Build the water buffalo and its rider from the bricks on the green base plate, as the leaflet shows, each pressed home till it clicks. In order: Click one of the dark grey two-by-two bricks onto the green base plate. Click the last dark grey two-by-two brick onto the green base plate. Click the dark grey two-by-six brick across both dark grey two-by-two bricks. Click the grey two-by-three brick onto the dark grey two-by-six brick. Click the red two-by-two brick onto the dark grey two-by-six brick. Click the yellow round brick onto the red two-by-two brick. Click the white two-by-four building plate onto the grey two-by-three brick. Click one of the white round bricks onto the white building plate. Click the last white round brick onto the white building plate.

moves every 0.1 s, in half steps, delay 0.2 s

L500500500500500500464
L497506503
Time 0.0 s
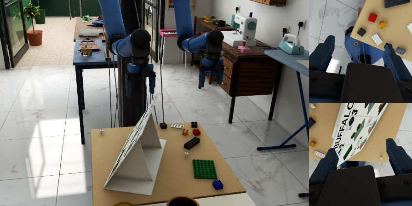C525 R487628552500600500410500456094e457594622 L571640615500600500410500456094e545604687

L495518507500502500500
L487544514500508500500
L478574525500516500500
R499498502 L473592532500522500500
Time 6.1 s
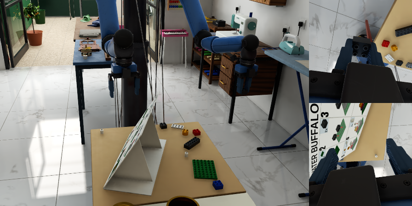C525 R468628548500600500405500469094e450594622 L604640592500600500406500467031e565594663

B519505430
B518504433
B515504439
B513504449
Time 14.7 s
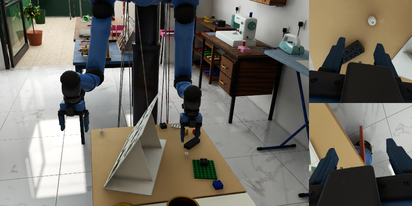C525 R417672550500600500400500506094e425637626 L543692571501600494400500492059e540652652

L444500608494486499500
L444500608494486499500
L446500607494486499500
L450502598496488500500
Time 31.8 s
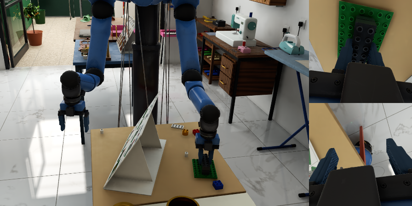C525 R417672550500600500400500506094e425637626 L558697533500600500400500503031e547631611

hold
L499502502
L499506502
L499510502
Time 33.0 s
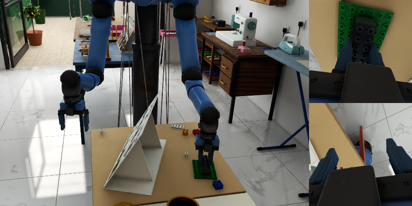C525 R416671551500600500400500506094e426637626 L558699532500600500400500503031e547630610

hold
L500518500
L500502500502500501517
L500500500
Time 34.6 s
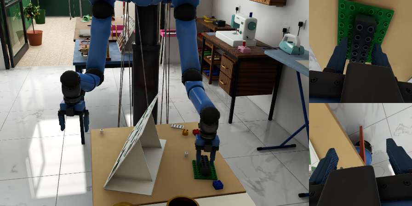C525 R417672550500600500400500506094e425637626 L558699532500600501400500503048e547631611

L494454519493508497500
L488448538485514494500
L480452561485518494511
L468466587491518496500
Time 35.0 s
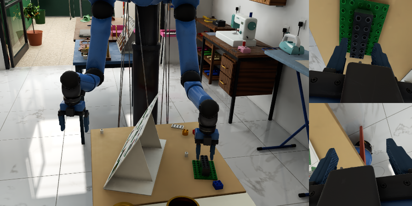C525 R417672550500600500400500506094e425637626 L557690536502600494400503508048e545637619

L460482605495520498500
L455496611496520498500
L454504613498520499500
L454506613500522500500
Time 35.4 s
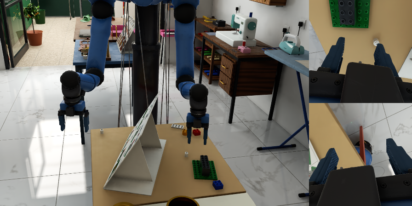C525 R417672550500600500400500506094e425637626 L550685554504599488402506521059e542646635

L453508611500524500500
L451508612502526501500
L447508610502528501500
L442508606502532501500
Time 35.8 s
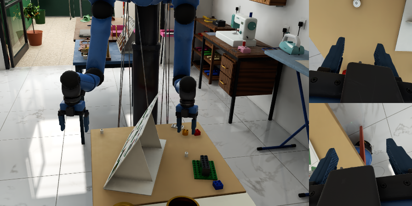C525 R417672550500600500400500506094e425637626 L538686582502599487408507539059e539654665

L436508601504538502500
L428510593505542502500
L421512581508548501500
L414512567512552499500
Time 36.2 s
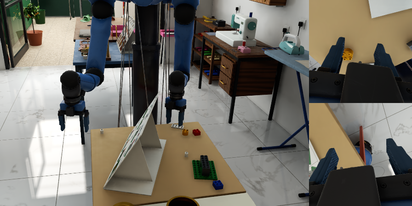C525 R417672550500600500400500506094e425637626 L524688604498599488423506563059e543652685

L412514551512552497500
L416514537510548498500
L429512528508540497500
L442510523506532496500
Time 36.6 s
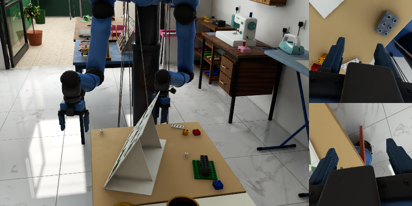C525 R417672550500600500400500506094e426637626 L508690615497600496448502585059e547652686

L456508516503522497500
L472506509503514499500
L485504504
hold
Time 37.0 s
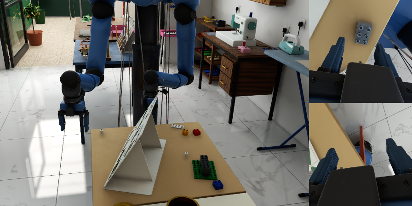C525 R417672550500600500400500506094e426637626 L497692619500600499467501595059e546653679

hold
L500498500
L500498500500502500500
hold
hold
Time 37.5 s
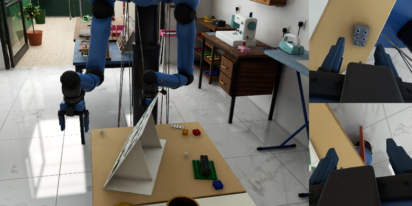C525 R417672550500600500400500506094e425637626 L495692620500600500469500595059e546653679

L500512500
L502524501
L502536501
L502542501
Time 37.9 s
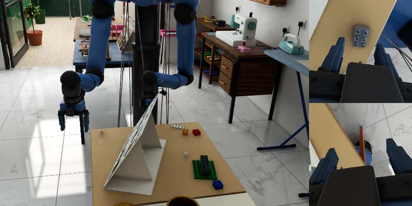C525 R417672550500600500400500506094e425637626 L495694620500600500470500595059e546653679

L500538500
L500530500
L500518500
L500508500500500500460
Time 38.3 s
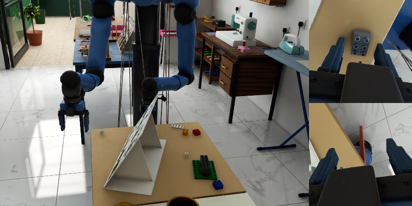C525 R417672550500600500400500506094e425637626 L496703620500600500470500595059e547653680

L500504500500500500460
L500504500500500500460
L500504500
L500502500500500500460
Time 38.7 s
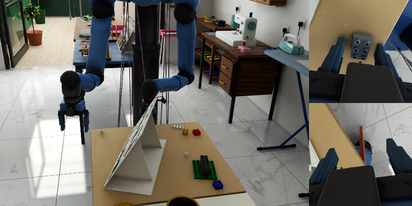C525 R417672550500600500400500506094e425637626 L496705620500600500470500595047e547653680

L500500500500500500467
hold
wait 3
L499484502
L503466499499498502500
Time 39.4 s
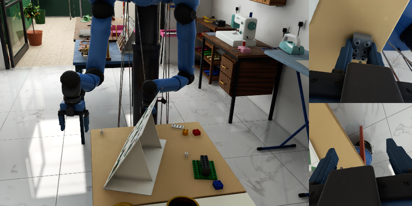C525 R417672550500600500400500506094e425637626 L496705620500600500470500595031e547653680

L517448492498492510500
L537436486497484516500
L566446474494472515500
L590464459492460509500
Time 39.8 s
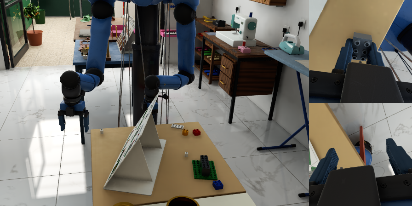C525 R416672550500600500400500506094e425637626 L499694618493600499464499593031e548652683

L599476445494456504500
L597482433495458498500
L590488419496464494500
L583492410500468491500
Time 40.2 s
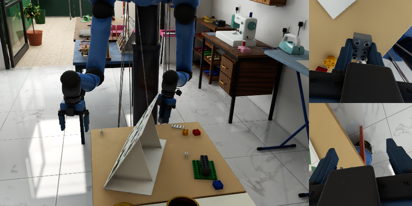C525 R417671551500600500400500506094e425637626 L520688607489599491437500578031e543652687

L574496401504472491500
L564496395508476492500
L554494393510480493500
L547492389511482496500
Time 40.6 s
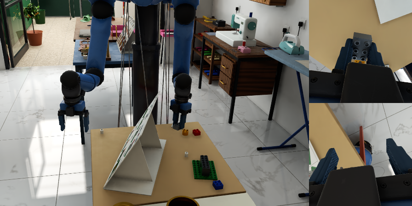C525 R417672550500600500400500506094e425638626 L536687585496600492422502563031e539654666

L540490389511482496500
L538488388510480498500
L537486387507478499500
L535488386505474498500
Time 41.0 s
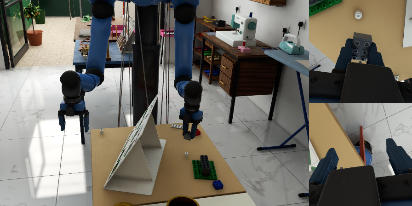C525 R417672550500600500400500506094e425638626 L545685564499600500415499553031e540650644

L535492386502470496500
L534498388497466497500
L531508400492462499500
L526520417492462499500
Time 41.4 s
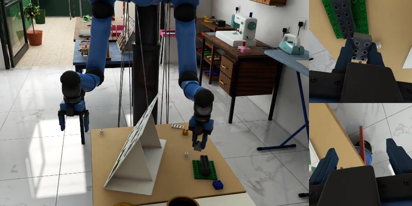C525 R417672550500600500400500506094e425638626 L553683539500600504406499534031e544637618

L516528444494466499500
L508530466497472501500
L502528486497484501500
L499520497498494499500
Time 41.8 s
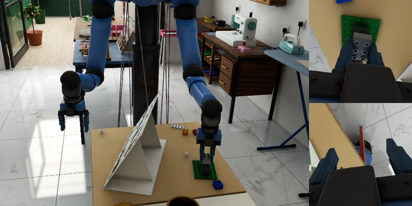C525 R417672550500600500400500506094e425638626 L558689523500600501400500505031e548621601

hold
L499502502
hold
hold
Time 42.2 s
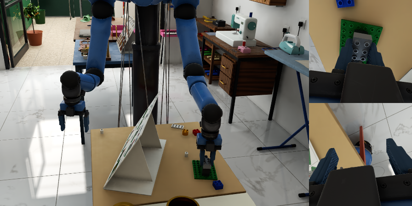C525 R417672550500600500400500506094e425637626 L558692522500600500400500502031e548620601

L499502497
L500504496
hold
L500502500
L500504500
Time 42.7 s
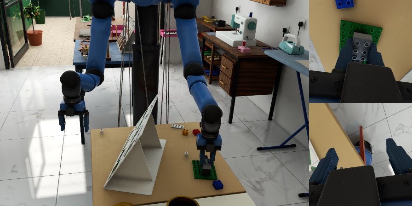C525 R417672550500600500400500506094e425637626 L558693522500600500400500503031e548619600

L500508500
L500512500
L500520500
L499522502
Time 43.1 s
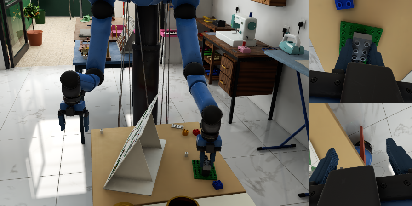C525 R417671550500600500400500506094e426637626 L558693522500600500400500503031e548618599

hold
hold
L499508502
L499500502502500501517
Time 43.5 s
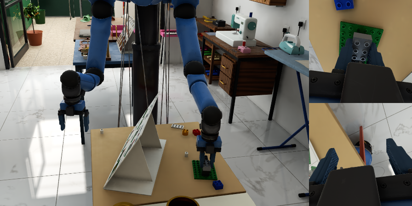C525 R416671551500600500400500506094e425637626 L558694522500600500400500503031e548617599

hold
hold
L501500503
hold
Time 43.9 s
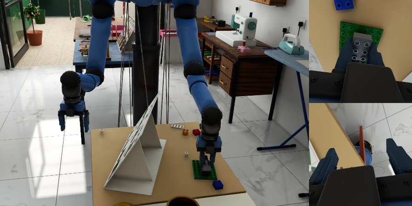C525 R417672550500600500400500506094e425638626 L558694521500600501400500503036e548618599

L500498500
hold
hold
L500484500
L500468504
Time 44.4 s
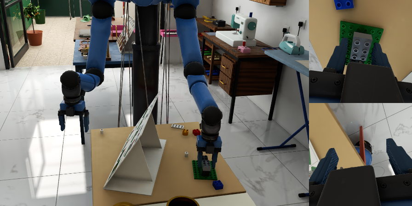C525 R417672550500600500400500506094e425637626 L558694522500600501400500503048e548618599

L500460524500498500500
L501458548500496500500
L500464570500494500511
L500478590500492500500
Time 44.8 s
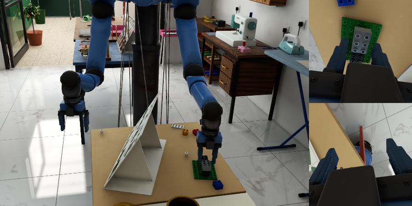C525 R417672550500600500400500506094e425637626 L558687525500600500400500502048e547626606

L501492607500490500500
L501498616502486501500
L500500620500484500500
L500502620494486499500
